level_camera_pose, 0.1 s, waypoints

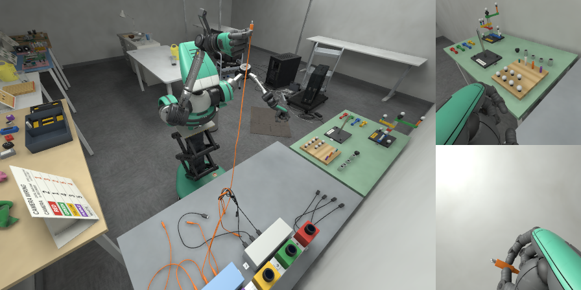R 124 130 711, 96 -27 -7, -8 -1 -100, 0, tips 19 35 107, 20 54 108, 7 45 62, -10 43 56, -22 42 51. L 484 758 1078, 10 88 -47, -98 0 -20, 14, tips 17 -27 107, 17 -68 108, 6 -43 74, -10 -40 66, -21 -39 59. Base. Camera 1748, 2 68 74, 100 -2 0
R531532428596473493492499400000t500500500i500500500m500500500r500500500l500500500 L621690519510588453402500480014t500500500i500500500m500500500r500500500l500500500 B500500500

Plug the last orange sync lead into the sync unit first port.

R531530429596473494493499400000t502510495i501489493l501499500 L621689519510588453402500480014t499500499m500499499 B500500501
